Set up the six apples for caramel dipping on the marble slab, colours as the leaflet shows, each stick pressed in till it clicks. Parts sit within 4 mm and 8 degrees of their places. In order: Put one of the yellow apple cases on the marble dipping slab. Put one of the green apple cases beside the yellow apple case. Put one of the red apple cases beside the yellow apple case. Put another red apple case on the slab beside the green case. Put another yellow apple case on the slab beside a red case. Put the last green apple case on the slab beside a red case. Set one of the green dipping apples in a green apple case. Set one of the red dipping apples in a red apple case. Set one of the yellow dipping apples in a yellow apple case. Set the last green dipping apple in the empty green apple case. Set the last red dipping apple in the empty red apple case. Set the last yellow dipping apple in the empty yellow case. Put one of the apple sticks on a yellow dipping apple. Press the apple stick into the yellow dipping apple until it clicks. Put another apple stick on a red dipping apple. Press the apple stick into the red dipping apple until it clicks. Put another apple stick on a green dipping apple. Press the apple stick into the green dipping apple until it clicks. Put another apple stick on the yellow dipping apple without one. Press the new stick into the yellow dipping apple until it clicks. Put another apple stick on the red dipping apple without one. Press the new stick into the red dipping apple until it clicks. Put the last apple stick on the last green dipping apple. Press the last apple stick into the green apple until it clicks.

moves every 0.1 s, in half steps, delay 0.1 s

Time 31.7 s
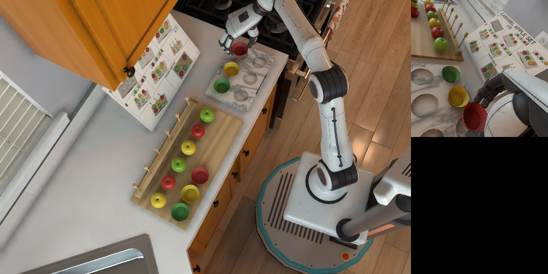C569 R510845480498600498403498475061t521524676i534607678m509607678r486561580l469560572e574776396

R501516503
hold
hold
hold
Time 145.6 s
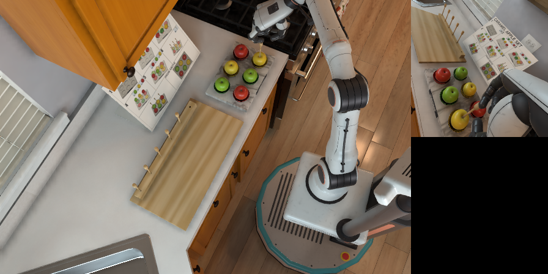C569 R535827472499600500401499485010t524543655i525588654m509562604r486556591l469556583e585765380

R501536498i499505504
R501526498i499505504
Ri498506505
Ri498507506
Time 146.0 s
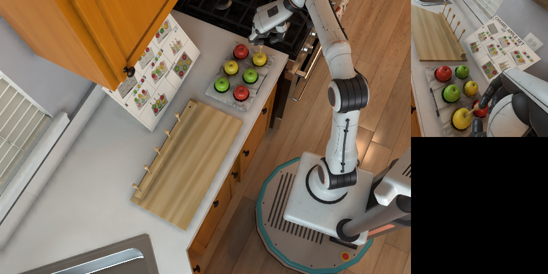C569 R535830472499600500401499485010t524543655i526587653m509562605r486557593l470556584e585765380

Ri498507506
R500514500i498508506
R498502499i498508507
R493488496i498508506
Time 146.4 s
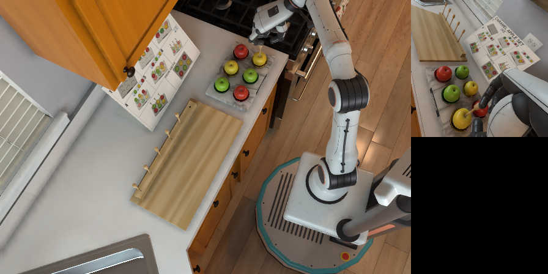C569 R535829472499600499401499485011t524543655i525590656m509562605r486557593l470556584e585765380

R468480476i498507505
R439478454i499503501
R420482437i501497497
R416492432i501494496
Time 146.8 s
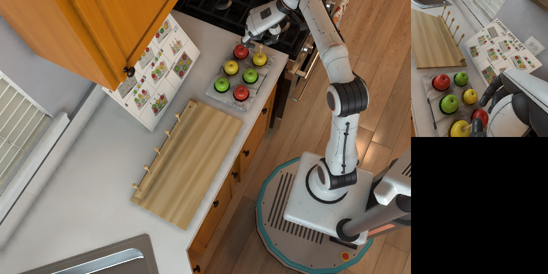C569 R526826465500600499401500485015t524543655i523596661m509562605r486557593l470556584e583764376

R414498431i501495497
R413496433
R413496433
R414498431
